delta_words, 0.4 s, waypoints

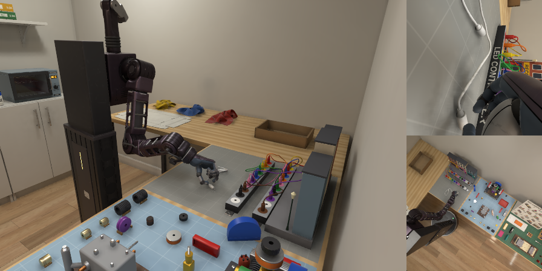R 43 472 774, 36 73 -59, 85 0 52, 9, tips 15 24 91, 15 54 91, 6 37 62, -8 34 56, -18 33 50. Base. Camera 490, 1 35 94, 100 -3 0

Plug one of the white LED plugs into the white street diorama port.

R right 1 down 19 near 1 tipaway 0 open 1t500500500i500500500m500499500l500500499 B500500500
